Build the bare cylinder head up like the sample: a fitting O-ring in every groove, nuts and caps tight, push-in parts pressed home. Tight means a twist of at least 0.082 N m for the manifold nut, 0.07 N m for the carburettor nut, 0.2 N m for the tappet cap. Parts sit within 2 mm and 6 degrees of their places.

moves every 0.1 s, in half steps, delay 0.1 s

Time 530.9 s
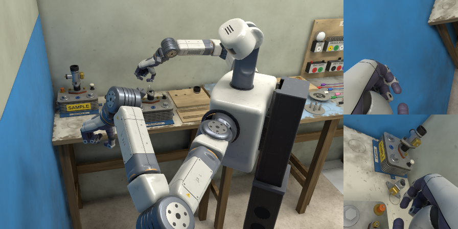C530 R472665612492599507404490526008t517530607i518562607m507544574r490540566l479539560e577627632 L452642447500600500587500451007t518469607i518437608m506457574r490460566l479461560e502631366

R554546588517470505500t501505497i501493497m500500498r500500498l500501498
R556546589519470505500t500501499i500498499m499500500r499500500l500501500
R556548589520470503500t501506498i501496498m500500498r500500498l500501499
R554548586520472503500t500499502i499504502m500500501r500500501l500500501
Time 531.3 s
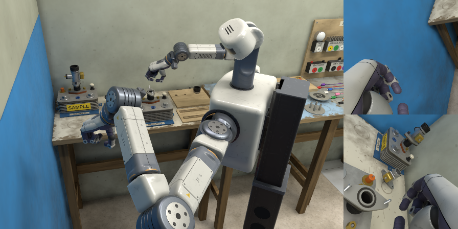C530 R483674630485597517401484503002t518534605i519558606m506544573r490540565l478539559e596632631 L452642447500600500587500451007t518469607i518437608m506457574r490460566l479461560e502631366

R552546588522472502500
R554546588522470502500
R554546588522470502500
R554546588522472500500
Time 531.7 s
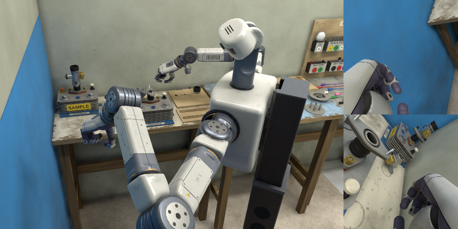C530 R494684648479594527403484481004t518533606i518561607m506544574r490540566l478539559e607633628 L452642447500600500587500451007t518469607i518437608m506457574r490460566l479461560e502631366

R554548588525472498500
R554548588525472498500
R552548586523472498500
R551546582523474498500
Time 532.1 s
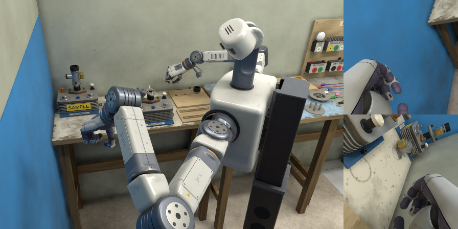C530 R504693667473589537409489461005t518533607i518562607m506544574r490540566l478539560e610634627 L452642447500600500587500451007t518469607i518437608m506457574r490460566l479461560e502631366

R541546568521478497500
R531544554519482497500
R519540534514486498500
R511534518511490498500
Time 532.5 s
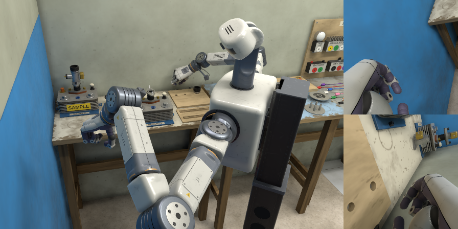C530 R513702681468584544416497446005t518533607i518562607m506544574r490540566l478539560e607635628 L452642447500600500587500451007t518469607i518437608m506457574r490460566l479461560e502631366

R505520507506494499500
hold
hold
hold
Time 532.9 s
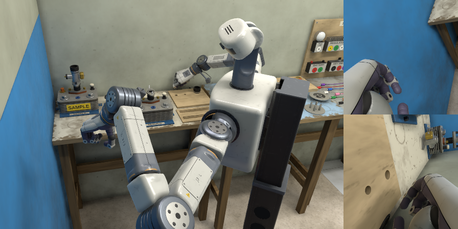C530 R515707684466582547419500442005t518533607i518562607m506544574r490540566l478539560e606636628 L452642447500600500587500451007t518469607i518437608m506457574r490460566l479461560e502631366

R497504506498498502500
R492510511495496503500
R492516513495494505500
R492520511495494507500
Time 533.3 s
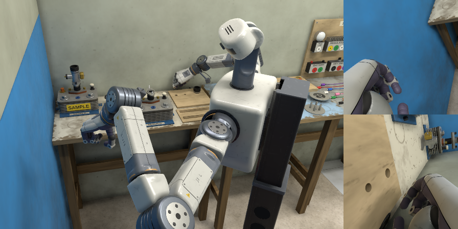C530 R514708685464582545420498440005t518533607i518562607m506544574r490540566l478539560e604637629 L452642447500600500587500451007t518469607i518437608m506457574r490460566l479461560e502631366

R497518506
R498514502
R500508500
hold
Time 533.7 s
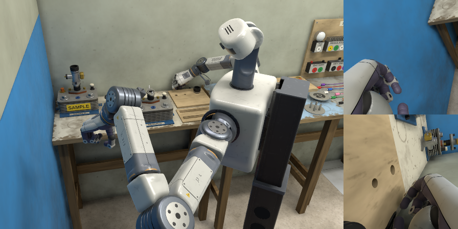C530 R513711686461582542421494439005t518533607i518562607m506544574r490540566l478539560e600639630 L452642447500600500587500451007t518469607i518437608m506457574r490460566l479461560e502631366

hold
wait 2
R500502500
R500504500
R500506500
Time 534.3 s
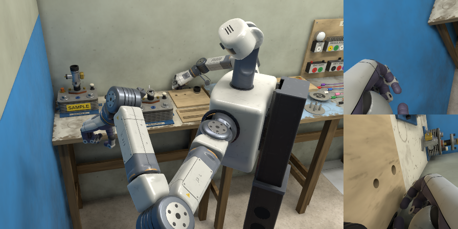C530 R513712686461582542421494439005t518533607i518562607m506544574r490540566l478539560e600639630 L452642447500600500587500451007t518469607i518437608m506457574r490460566l479461560e502631366

R500506500
R500506500
R500500500
Ri500500501
hold
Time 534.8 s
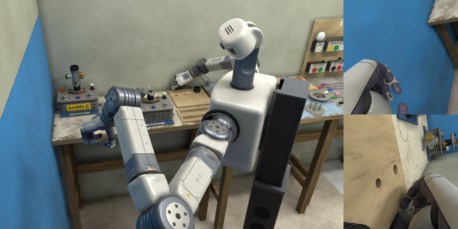C530 R513712686461582542421494439005t518533607i518562607m506544574r490540566l478539560e600640630 L452642447500600500587500451007t518469607i518437608m506457574r490460566l479461560e502631366

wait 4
R500500500
R500500498502500500500
R501500494
R504500490
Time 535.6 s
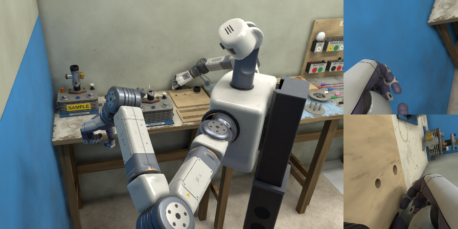C530 R513712686461582543421495439005t518532607i518561608m506544574r490540566l478539560e600639630 L452642447500600500587500451007t518469607i518437608m506457574r490460566l479461560e502631366

R504500489
R504500487
R504500487
R504500489t500500499
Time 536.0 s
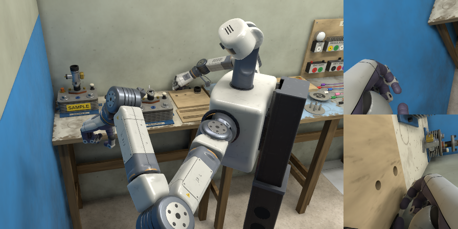C530 R513712684461581543421495439005t517532607i518561608m506544574r490540566l478539560e602639629 L452642447500600500587500451007t518469607i518437608m506457574r490460566l479461560e502631366

R504500489i499501500
R504500489
R504500489
R502500488
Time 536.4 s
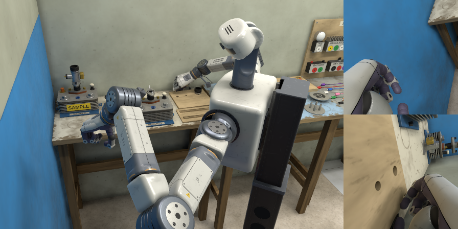C530 R514712681461581543421495439006t517532606i518562608m506544574r490540566l478539560e605638629 L452642447500600500587500451007t518469607i518437608m506457574r490460566l479461560e502631366

R502500486
R502500486
R504500487i500499500
R504500489
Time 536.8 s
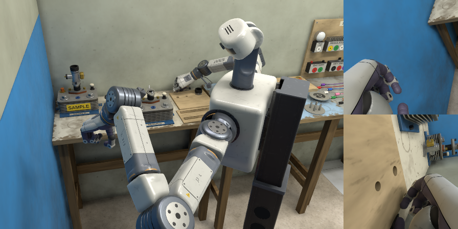C530 R515712679461581543421495439006t517532606i518562608m506544574r490540566l478539560e606637628 L452642447500600500587500451007t518469607i518437608m506457574r490460566l479461560e502631366

R504500490t501501499
hold
Rt502501499
hold
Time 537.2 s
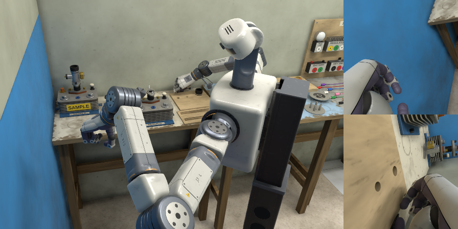C530 R515712677461581543421495439006t517532606i518562608m506544574r490540566l478539560e607637628 L452642447500600500587500451007t518469607i518437608m506457574r490460566l479461560e502631366

hold
R500486500t502501500
R500470502
R500458502t500501500
R500460502t499500500
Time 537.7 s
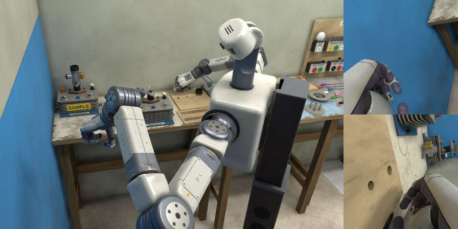C530 R515708678461581543421495439005t519533606i518561608m506544574r490540566l478539560e609636627 L452642447500600500587500451007t518469607i518437608m506457574r490460566l479461560e502631366

R500474502
hold
hold
hold
R500492500498502502500
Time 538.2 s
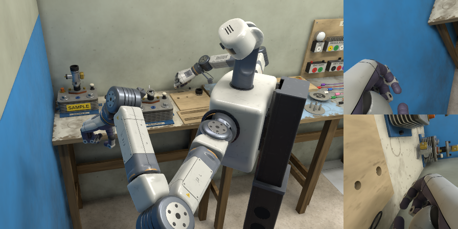C530 R515704678461582543421495439005t518533606i518561608m506544574r490540566l478539560e610635627 L452642447500600500587500451007t518469607i518437608m506457574r490460566l479461560e502631366

R500486500496504501500
R500486500489512502500
R500492500486518502500
R502496500479524503500
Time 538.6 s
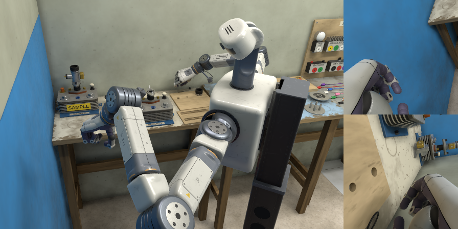C530 R515702678462583542419492442005t518533606i518561608m506544574r490540566l478539560e610634627 L452642447500600500587500451007t518469607i518437608m506457574r490460566l479461560e502631366

R504498503477528504500
R506500501477532504500
R508502501477532502500
R508502501478532500500
